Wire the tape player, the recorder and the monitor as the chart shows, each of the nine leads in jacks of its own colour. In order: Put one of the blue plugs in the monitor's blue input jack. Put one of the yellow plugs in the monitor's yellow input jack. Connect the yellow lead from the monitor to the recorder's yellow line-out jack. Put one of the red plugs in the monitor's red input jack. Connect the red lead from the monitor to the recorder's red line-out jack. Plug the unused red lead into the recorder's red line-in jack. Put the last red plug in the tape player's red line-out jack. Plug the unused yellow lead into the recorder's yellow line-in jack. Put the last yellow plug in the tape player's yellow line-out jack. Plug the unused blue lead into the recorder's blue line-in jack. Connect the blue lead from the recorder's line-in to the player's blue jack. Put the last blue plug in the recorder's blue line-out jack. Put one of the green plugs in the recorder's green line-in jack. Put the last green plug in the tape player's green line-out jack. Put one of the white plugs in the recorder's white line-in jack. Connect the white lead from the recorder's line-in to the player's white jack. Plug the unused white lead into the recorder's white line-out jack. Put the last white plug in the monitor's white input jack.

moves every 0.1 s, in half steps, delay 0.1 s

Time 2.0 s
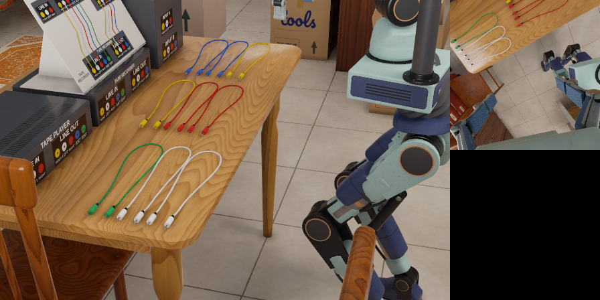C528 R536618613501600500549500587138e592548679

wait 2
Re494500506
hold
Re490502508
hold
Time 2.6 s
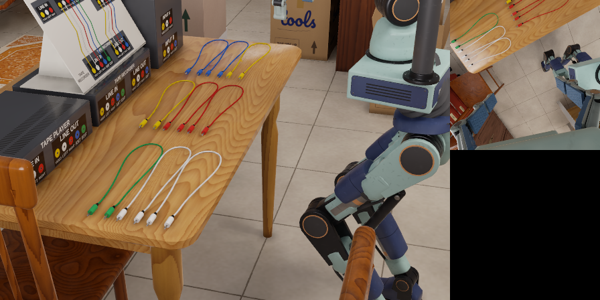C528 R536618613500600500549500587138e591548680

hold
hold
hold
B502504500
B505511500
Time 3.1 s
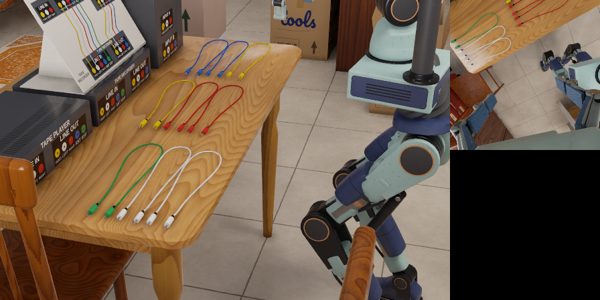C528 R536618613501600500549500587138e590548680

B509519500
B512524500
B515529500
B516532500
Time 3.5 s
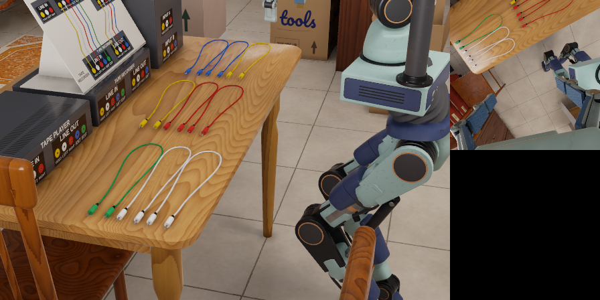C528 R528618607500600500549500587138e582548674

B517534500
B517533500
B516531500
B514528500
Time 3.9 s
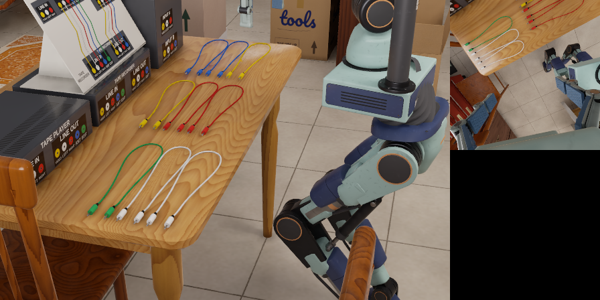C528 R515618598501600500549500587138e568548665

B511523500
B508517500
B505509500
hold
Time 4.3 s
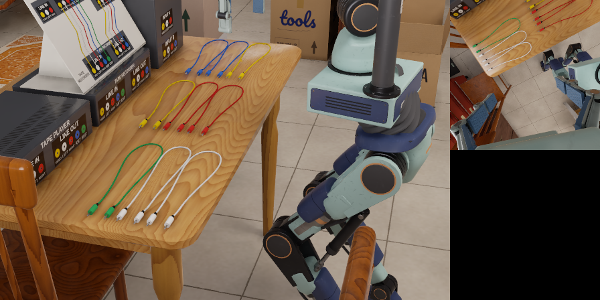C528 R507618592501600500549499587138e562548661

hold
hold
hold
hold
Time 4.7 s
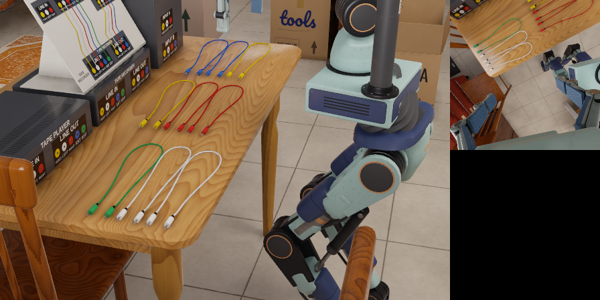C528 R507618592501600500549500587138e561548660

hold
R500502500
R500514500e500514500
R500530500e500532500
R500546500e500542500
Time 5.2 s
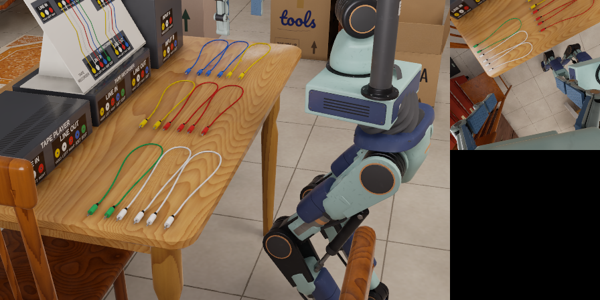C528 R507620592500600500549500587138e561549660

R500552500e500542500
R500548500e500542500
R500544500e500542500
R500540500e500542500
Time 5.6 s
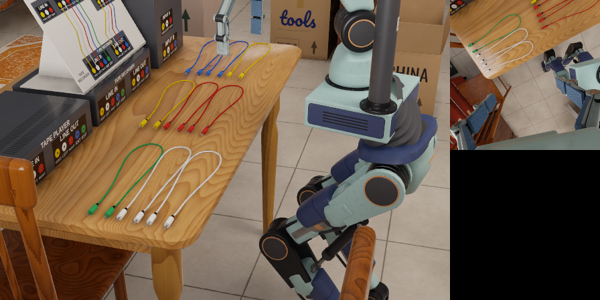C528 R507632592501600500549500587138e561560660

R500534500e500542500
R500518500e500532500
hold
hold
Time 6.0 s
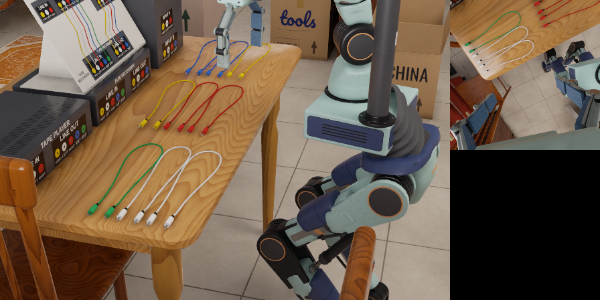C528 R507637592501600500549500587138e561567660

hold
hold
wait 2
Re489504509
Re479506516
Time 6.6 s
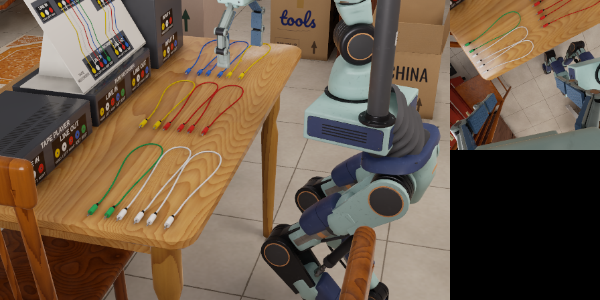C528 R507637592500600500549500587138e560567661

Re474506519
Re473506517
Re470508519
Re466510521
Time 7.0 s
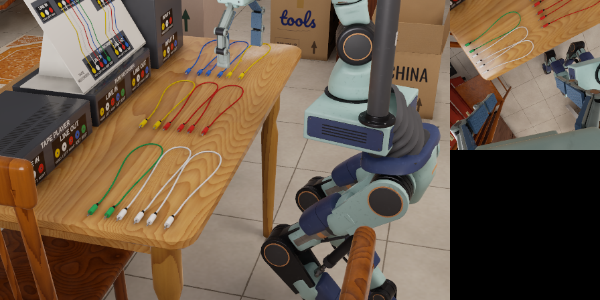C528 R507637592500600500548500587138e556568664

Re461514524
R497504511500500500460e473510526
R494512535500498500460e505498529
R492520559501492502460e535488533
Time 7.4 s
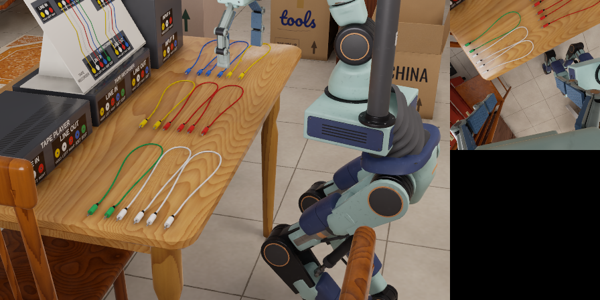C528 R506637593500600500548500588138e549570669

R490526577502484503460e547486540
R489530586502480503460e537494557
R488532594503476505460e519506574
R487532599503474505460e505518591
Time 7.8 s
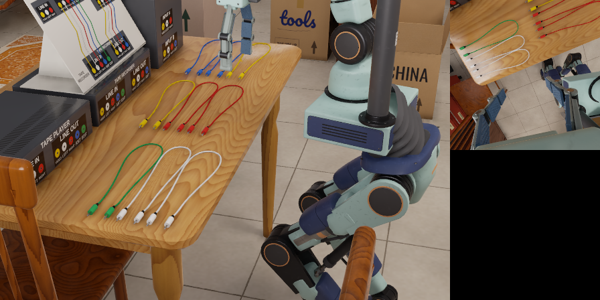C528 R504643611498600501537500593086e558569683

R486534606504470507460e498528604
R484538614503466510460
R485540621503462510471
R487540624503460510500
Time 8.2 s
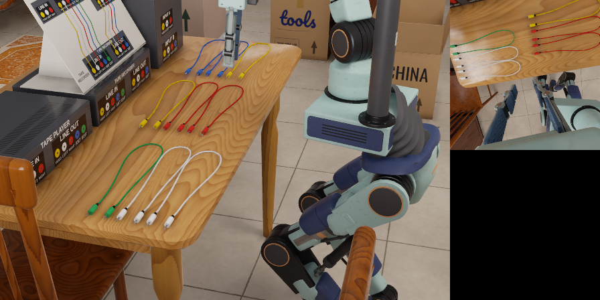C528 R501651634491600501513501599028e559577709

R485542625503458510500
R483542626501456511500e529588621
R484542623500456509500e536600615
R484542623500456509500e545608601
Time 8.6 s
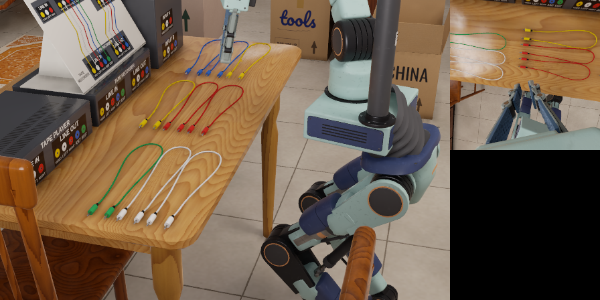C528 R498660661483598496481501598021e566596735

R485544625499454510500
R486544627499454510500
R484544628498454508500
R483544626498456508500e546616545
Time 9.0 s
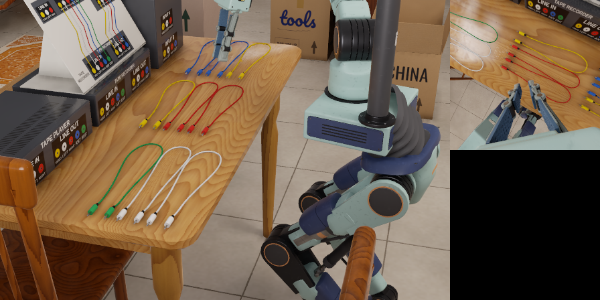C528 R495669687478597486448500585021e579622752

R483546626495456507500e536610532
R483546626494456506500e523598521
R483546626496458505500e510582513
R482546624496460505500e495566507
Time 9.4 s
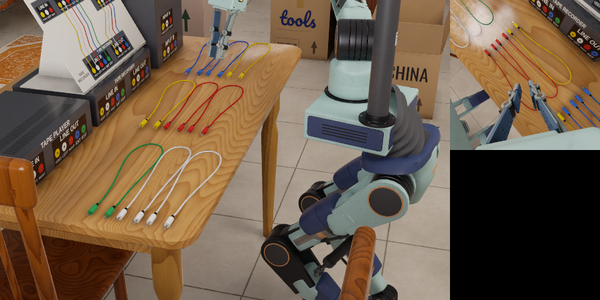C528 R492678714478594473423500564021e585645758

R481546623495464503500e481550504
R482548620495466503500e473520501
R481548614497468502500e468500500
R483546601497474502500e467484498
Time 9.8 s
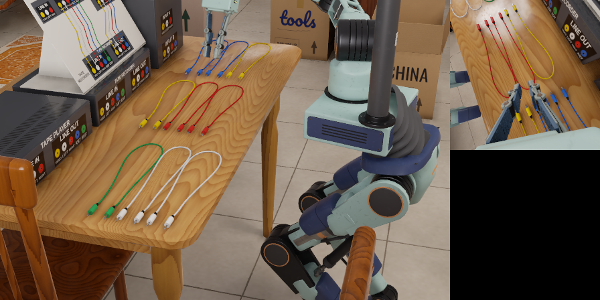C528 R488687740484591463408500540021e580652758

R487542583498482501500e467480498
R492532559502492499500
R493522533
R496516514502500499500
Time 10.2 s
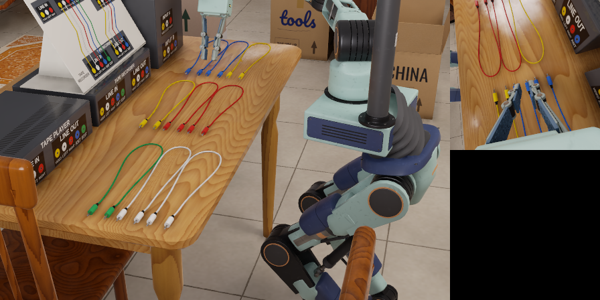C528 R486695756488590459404500529021e575650758

R497508502
hold
hold
R500500500
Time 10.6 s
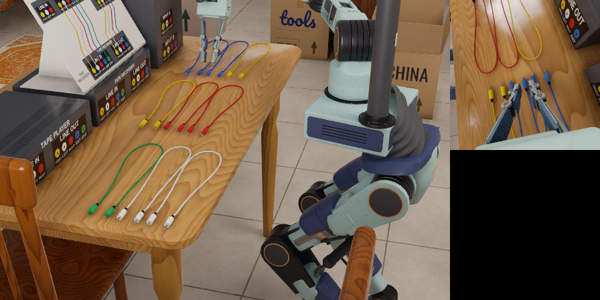C528 R485697757488590459404500529021e574650758

hold
hold
R502514495501498502500
R506530490501496502500
R505534493
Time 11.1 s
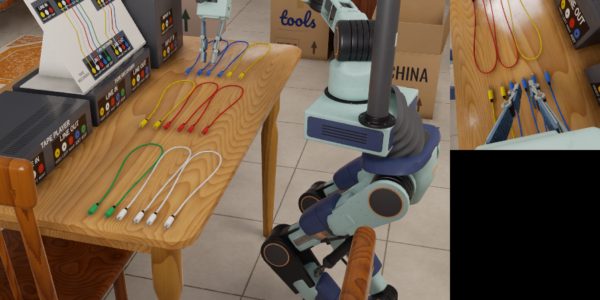C528 R485699756488591460404500528021e576652758

R501530497
R500524500
R500518500
R500510500
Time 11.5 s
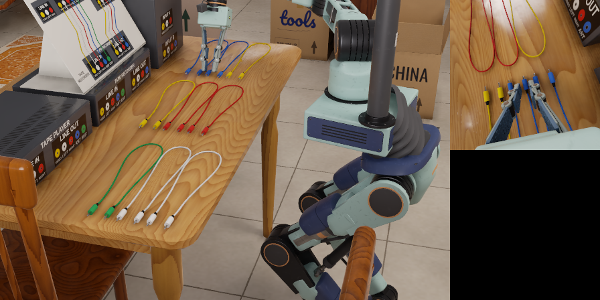C528 R486705756488591459404500528021e577654758

hold
R500506500502500499490
R500506500502500499490
R500506500500500500490
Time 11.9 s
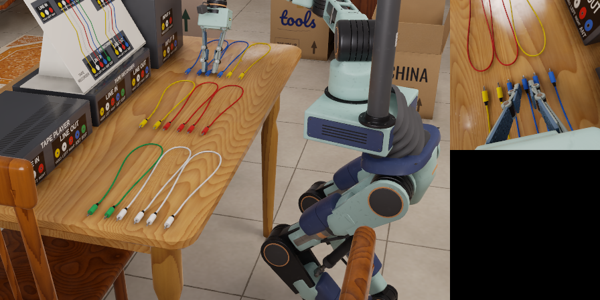C528 R486705756488591460404500528019e577654758

R500504500500500500485
hold
hold
hold
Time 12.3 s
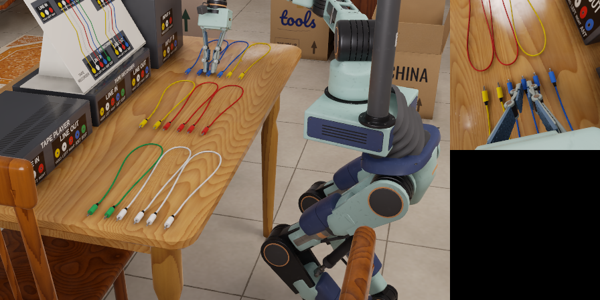C528 R486705756488591460404500528011e577654758

hold
R499476503500504500500e500498500
R499450507500512500500
R500434530500534500500
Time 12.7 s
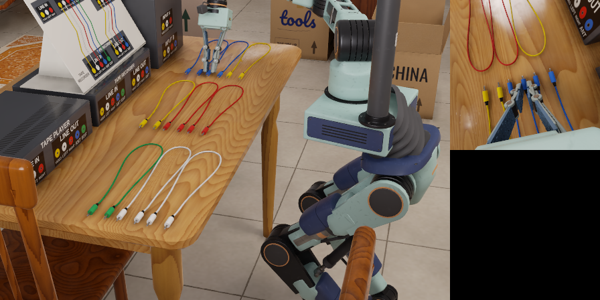C528 R486702756487591460405499530011e577653758

R501434552500554500500
R500452569498564501500e540472498
R498476574498568501500e534486499
R498494579500570500500e534494499
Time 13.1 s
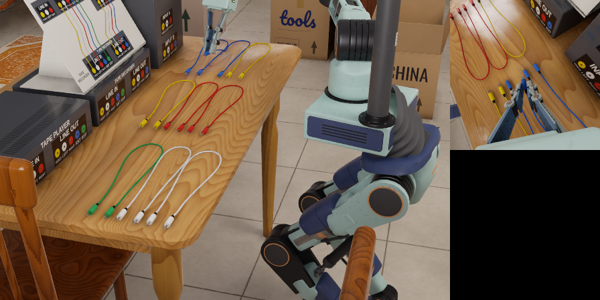C528 R486691765475591467420500559011e583647758

R498500574501568502500
R494504572501568502500
R489506570500568500500e519486496
R476510568502570499500e499488498
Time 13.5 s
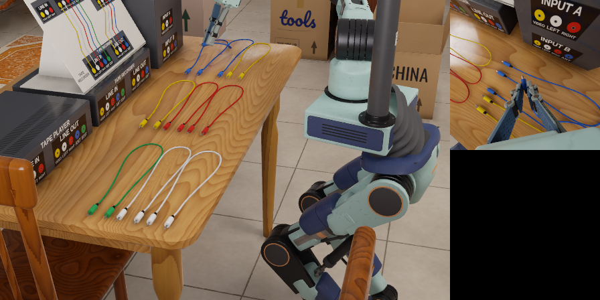C528 R485691782461591483460500591011e590645758

R465516565503568501500
R449522556503564501500
R438526544501556502500
R442524528503540501500e445496501
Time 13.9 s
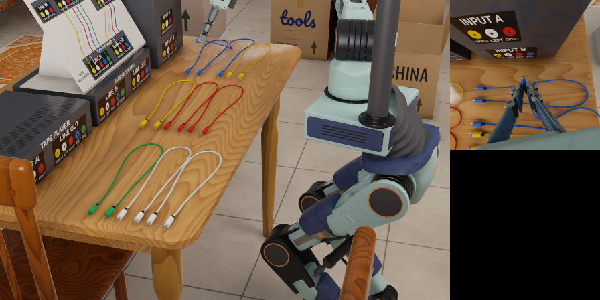C528 R476695797458591505514501599011e583641757

R454520516503522501500e454504500
R472512507e470504500
R486506503500502500500e484502500
R496500500e497502499
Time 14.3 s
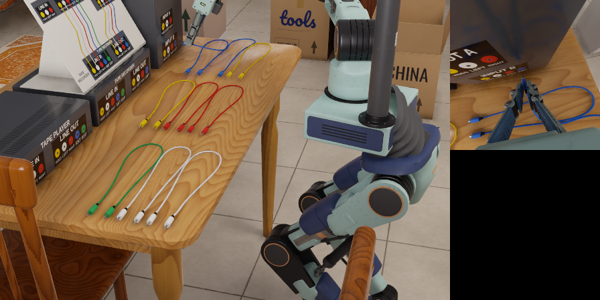C528 R468698800459591512528500596011e576641757

R497500499
hold
hold
hold
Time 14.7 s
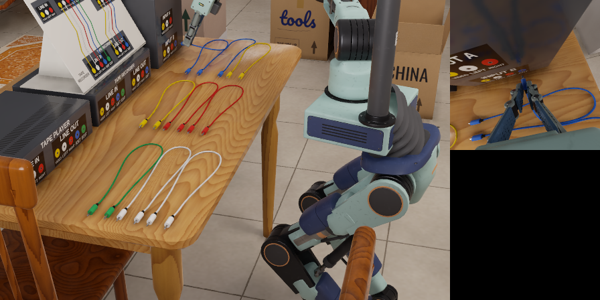C528 R467698800459591512528500596011e575642757

R493500504
R487502510500498500500
R488502507
R493500504
R493498504
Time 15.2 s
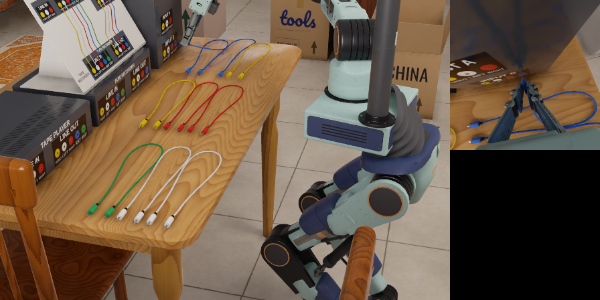C528 R465698801459591511527500596011e572642757

R490500503
R489500501
R489500501
hold
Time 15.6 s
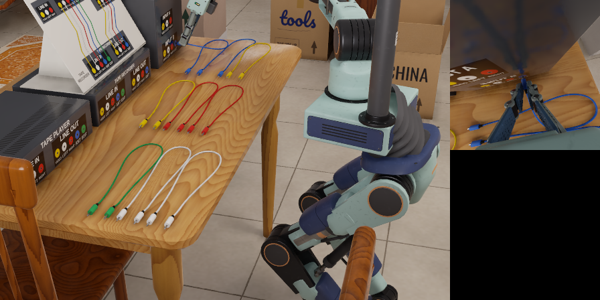C528 R463698802460591511527500596011e570642757

R494500501
hold
hold
R490500503
R486500503
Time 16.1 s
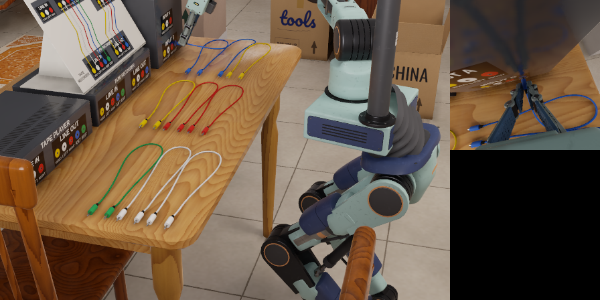C528 R463698802460591511527500596011e569642756

R481500506
R478500505
R478502505
R486500503
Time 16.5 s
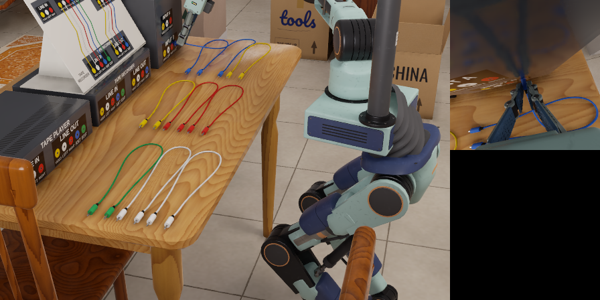C528 R462698803461591511527500596011e566642756

R492500502
R497500499
R502500499
R503498498
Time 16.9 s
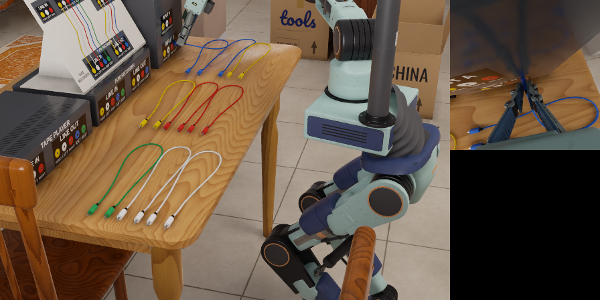C528 R462698803460591512527500596011e568641756

R503498498
hold
hold
hold
